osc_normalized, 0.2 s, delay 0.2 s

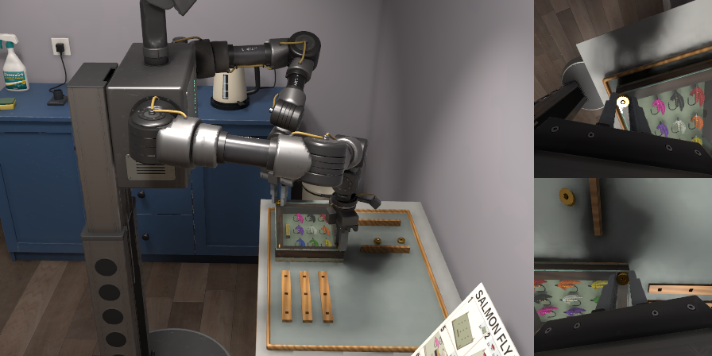R 537 -113 884, 0 0 -100, 21 -98 0, 21. L 376 121 883, 0 -1 -100, 85 -53 0, 21. Base. Camera 290 -1491 1850, 3 88 -48, 100 -2 1

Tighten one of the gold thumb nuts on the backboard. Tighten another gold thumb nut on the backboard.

[0.000, 0.000, 0.000, 0.000, 0.000, 0.000, 1.00, 0.000, 0.000, 0.000, -0.001, -0.003, -0.136, 1.00, 0.000, 0.000, 0.000]
